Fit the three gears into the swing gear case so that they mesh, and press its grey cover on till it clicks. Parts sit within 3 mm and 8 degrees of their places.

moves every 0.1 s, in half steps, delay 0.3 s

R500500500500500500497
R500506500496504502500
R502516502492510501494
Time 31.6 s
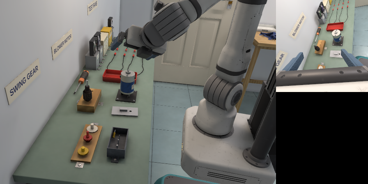C531 R498571429463561570593530523110e590507442

R504526504486518503500
R506536505480524504497
R508540505477528506500
R508540505477530506497
R508538503477532506500
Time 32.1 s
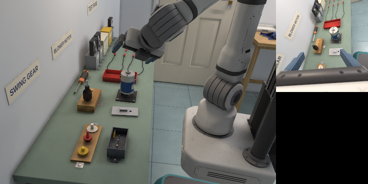C531 R499575429468566568594532513101e589507442

R506538501477532506497
R506536501477532506500
R506534501479532506497
R508532499481534504500
R506532497481534504496
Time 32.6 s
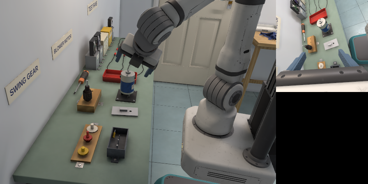C531 R501585430481576562591537483095e586506439

R504530496481534506500
R504528496481534506497
R504528496483534504500
R503528494483534504497
R503526494483534504500
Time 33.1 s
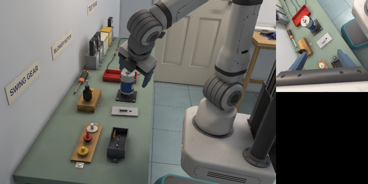C531 R502594430495586550578535448085e583507438

R503524494483534506497
R502524496485536505500
R501522494485536505497
R499520494486536503500
R499520494486536503497
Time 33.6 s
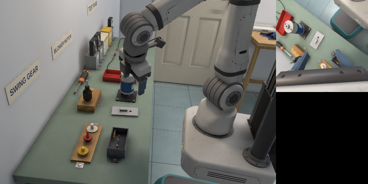C531 R503601428504593537556529422079e580507437

R497520494487536505500
R497518494487536505497
R497516494488536503500
R495516493488536503497
R493516493490536501500
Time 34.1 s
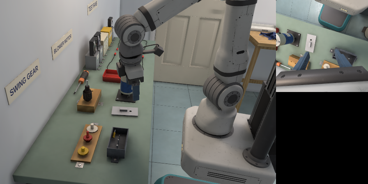C531 R503606427510597523526520406070e576507436

R492516495490536501497
R490514495488538503500
R492514495488538503497
R490512497490538501500
R488512497490536499497
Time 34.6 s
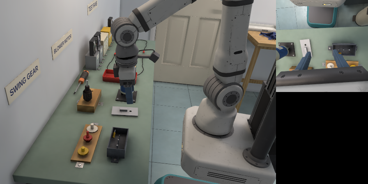C531 R501611425514599509494510401064e573507436

R488512497490536501500
R488510497490538501497
R486510499490538499500
R484510498490538499497
R484510500492536499500
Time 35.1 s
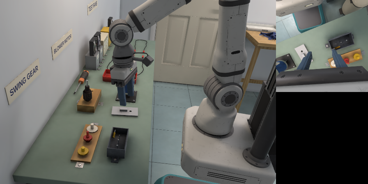C531 R499614424514599496464502407058e570508437

R486508501492536499497
R484508502490538499500
R482506502490538499496
R481506504490538499500
R481506504492538497497
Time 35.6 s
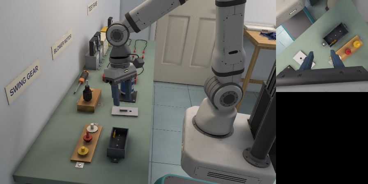C531 R495616424511598484435495424049e566508438

R481508506492538497500
R481506506490536497497
R481506508490536497500
R479504508490538497497
R479506510490538497500
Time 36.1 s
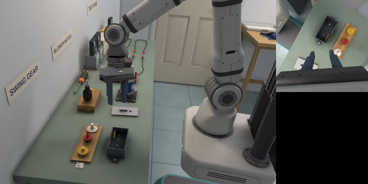C531 R490618425506596473413492451042e564509440

R479506512490538497497
R479504514490536497500
R479504514490536495497
R479504514490538495500
R478504516490538495500
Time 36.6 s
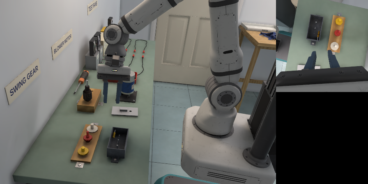C531 R484620428497593464401492487033e561510442

R480504516492536497500
R482504518492532497500
R484502515492528497500
R487502513492524495500
R489502511494518497500
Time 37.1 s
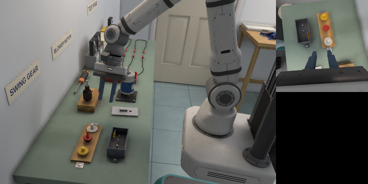C531 R479621432488590459402496520030e558510444

R491502509496514498500
R495500506
R498500502500504500500
R500500500
hold
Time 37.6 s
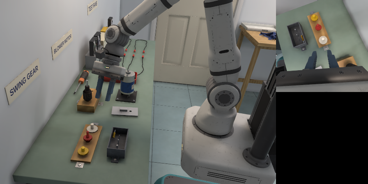C531 R476622435483588457407500537030e557511445

hold
R497504492
R492512481
R483526464
R475538449
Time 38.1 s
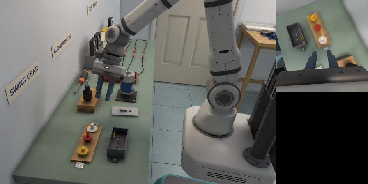C531 R476622435482588457408500538030e557511445

R474550443
R475556449500500500492
R482554464
R488548477
R495538489
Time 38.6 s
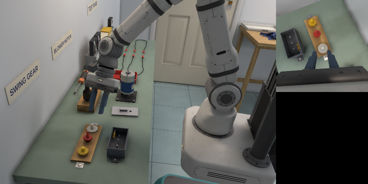C531 R471629425482589457408500538030e549514443

R498528496
R500516498
R500508498
R500504500
hold
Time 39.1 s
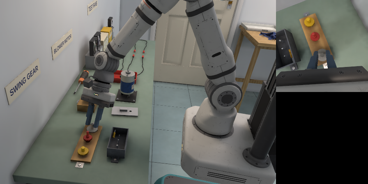C531 R468641419482589457408500538022e539518441

hold
R502498500500500500478
hold
R500500500
hold
hold
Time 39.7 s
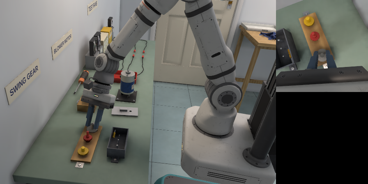C531 R468642419482589457408500538022e538519441

hold
hold
hold
R500482500
R502462498
R516440485
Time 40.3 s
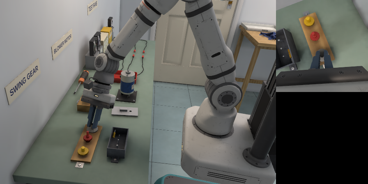C531 R468642419482588457408500538010e538519441

R531434467
R552450447
R567474432
R574492427
R571500429
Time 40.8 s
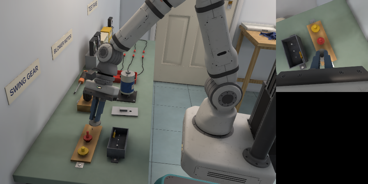C531 R471632416482589457408500538010e548514440

R561508438
R547516450
R529520469
R516518485
R506512497
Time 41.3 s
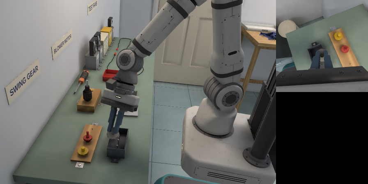C531 R489629397482589457408500538010e562510435

hold
R500500500
hold
R498500500
R498502500
R498506500
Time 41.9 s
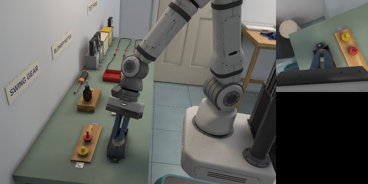C531 R492633394482589457408500538010e562510434

R498510502
R498514502
R500516500
R500518500
R500518500
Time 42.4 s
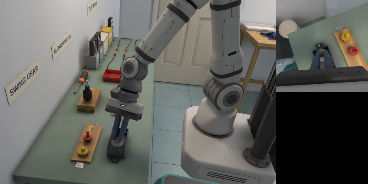C531 R492634395482589457408500538010e560510433

R500520500
R500518500
R500516500
R500510500
hold
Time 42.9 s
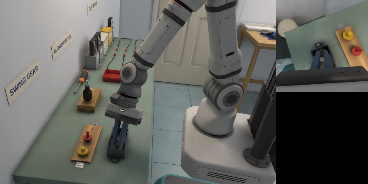C531 R492639395482589457408500538010e556511432

hold
hold
R500500500500500500510
R500500500500500500507
hold
hold
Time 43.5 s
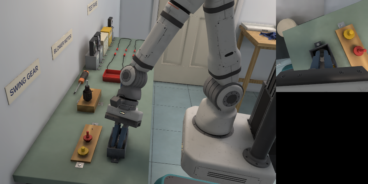C531 R492641395482589457408500538010e554512432

hold
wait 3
R500482500
R496464500500500500513
R470452497
R439454492
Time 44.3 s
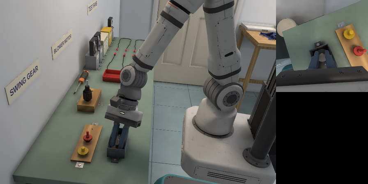C531 R492641395482589457408500538017e554512432

R413472487498500500500
R407490487
R417506490
R433514491
R458518494
